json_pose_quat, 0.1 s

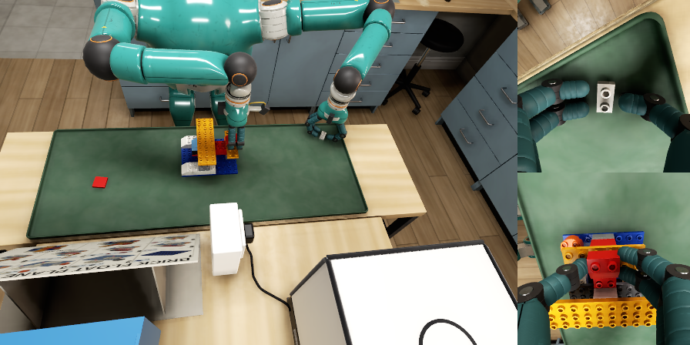R 480 66 93, 0 -1 -100, 100 0 0, 27, tips 0 -23 145, 12 22 146, -12 22 146. L 416 373 3, 1 -1 -100, 52 85 0, 26, tips 0 22 129, 12 -21 130, -12 -21 131. Base. Camera 1027 -29 778, -52 18 -83, 15 98 12
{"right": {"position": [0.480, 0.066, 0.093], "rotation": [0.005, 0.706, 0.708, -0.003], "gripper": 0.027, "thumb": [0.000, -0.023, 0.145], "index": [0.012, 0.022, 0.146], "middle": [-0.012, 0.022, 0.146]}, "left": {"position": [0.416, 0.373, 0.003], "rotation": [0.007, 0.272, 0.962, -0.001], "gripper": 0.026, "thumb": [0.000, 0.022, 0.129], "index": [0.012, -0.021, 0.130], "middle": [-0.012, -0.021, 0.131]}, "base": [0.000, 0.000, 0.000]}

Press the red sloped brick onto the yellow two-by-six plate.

{"right": {"position": [0.480, 0.069, 0.089], "rotation": [0.008, 0.709, 0.705, -0.009], "gripper": 0.012, "thumb": [0.000, -0.012, 0.142], "index": [0.012, 0.014, 0.144], "middle": [-0.012, 0.014, 0.144]}, "left": {"position": [0.416, 0.374, -0.001], "rotation": [0.007, 0.271, 0.963, 0.001], "gripper": 0.030, "index": [0.012, -0.026, 0.134], "middle": [-0.012, -0.022, 0.132]}}
